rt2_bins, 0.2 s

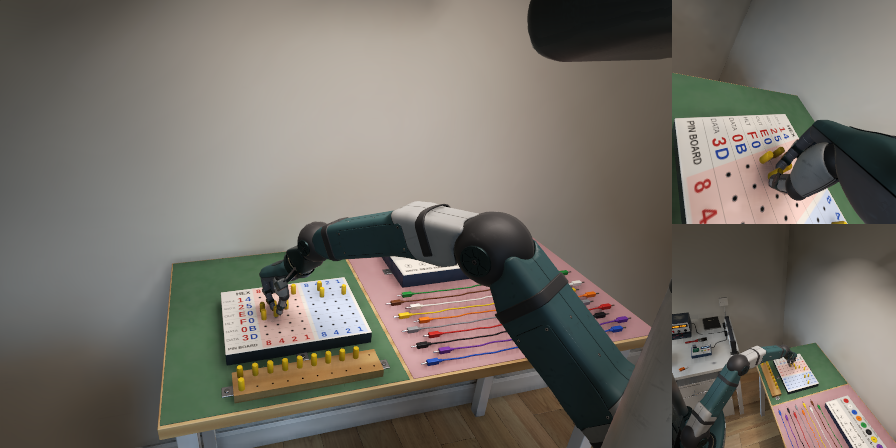R 566 493 59, 0 0 -100, 73 68 0, 0, tips 15 36 124, 16 58 125, 6 45 63. Camera -274 411 692, 89 -5 -45, -4 -100 3

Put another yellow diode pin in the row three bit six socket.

0 128 128 131 128 128 128 247 128 122 129 128 134 129 128 128 128
